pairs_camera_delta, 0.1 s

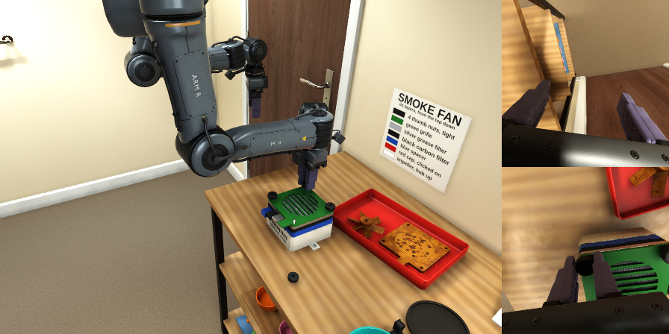R 160 46 992, 0 84 54, 49 47 -74, 24. L 12 -212 1242, 0 84 54, -12 -53 84, 94. Base. Camera 1482, 0 -84 -54

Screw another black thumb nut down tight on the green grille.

R: position x=+0 y=+0 z=+0 rotation rx=+0.1 ry=+24.4 rz=+15.6 grip=-24 | L: position x=+0 y=+0 z=+0 | base forward=+0 left=+0 turn_left=+0.0
